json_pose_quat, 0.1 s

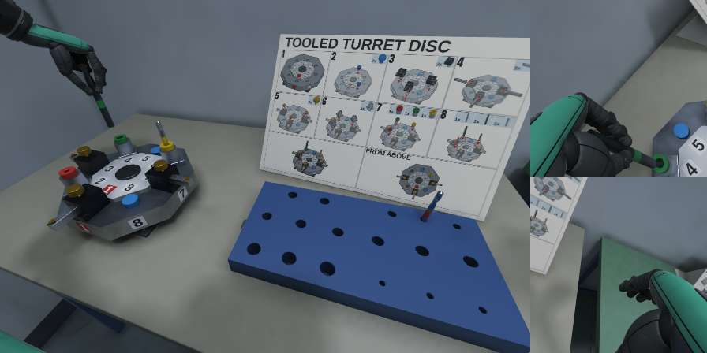R 373 -400 306, 0 1 -100, 90 -43 0, 96, tips 15 -12 123, 21 106 124, 4 106 125, -13 107 122, -28 104 102. L 545 578 226, 3 -1 -100, -96 27 -3, 5, tips 15 -36 124, 23 -53 125, 5 -59 126, -10 -43 56, -22 -42 51. Base. Head 17 32. Camera 152 28 388, 72 25 -64, 29 -96 -4
{"right": {"position": [0.373, -0.400, 0.306], "rotation": [0.003, -0.844, -0.536, -0.001], "gripper": 0.096, "thumb": [0.015, -0.012, 0.123], "index": [0.021, 0.106, 0.124], "middle": [0.004, 0.106, 0.125], "ring": [-0.013, 0.107, 0.122], "little": [-0.028, 0.104, 0.102]}, "left": {"position": [0.545, 0.578, 0.226], "rotation": [0.008, -0.605, 0.796, -0.011], "gripper": 0.005, "thumb": [0.015, -0.036, 0.124], "index": [0.023, -0.053, 0.125], "middle": [0.005, -0.059, 0.126], "ring": [-0.010, -0.043, 0.056], "little": [-0.022, -0.042, 0.051]}, "base": [0.000, 0.000, 0.000], "head": [0.300, 0.555]}

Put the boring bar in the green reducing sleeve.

{"right": {"position": [0.372, -0.401, 0.306], "rotation": [0.004, -0.844, -0.536, -0.002]}, "left": {"position": [0.545, 0.577, 0.214], "rotation": [0.012, -0.605, 0.796, -0.012], "gripper": 0.000, "thumb": [0.015, -0.050, 0.119], "index": [0.022, -0.048, 0.124], "middle": [0.005, -0.049, 0.121], "ring": [-0.010, -0.042, 0.056], "little": [-0.021, -0.041, 0.051]}}
